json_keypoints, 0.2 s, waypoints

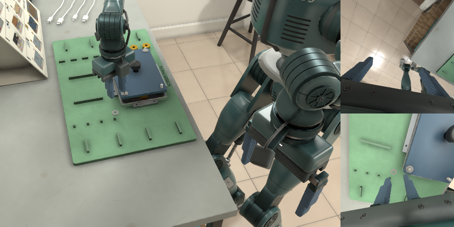R 465 -220 88, -1 0 -100, -99 -16 1, 30. L 488 343 319, 0 0 -100, 0 -100 0, 110. Base. Camera 864 553 842, -44 -57 -70, -81 58 3
{"right": {"points": [465.3, -220.0, 208.4, 489.2, -216.3, 88.3, 440.0, -224.0, 88.6]}, "left": {"points": [488.4, 343.1, 439.1, 488.5, 278.1, 319.1, 488.5, 408.1, 319.1]}, "base": [0.0, 0.0, 0.000]}

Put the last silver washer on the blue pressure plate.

{"right": {"points": [475.5, -215.1, 199.7, 499.7, -220.3, 79.7, 451.0, -210.1, 79.8]}, "left": {"points": [488.5, 343.3, 438.9, 488.5, 278.3, 318.9, 488.5, 408.3, 318.9]}}
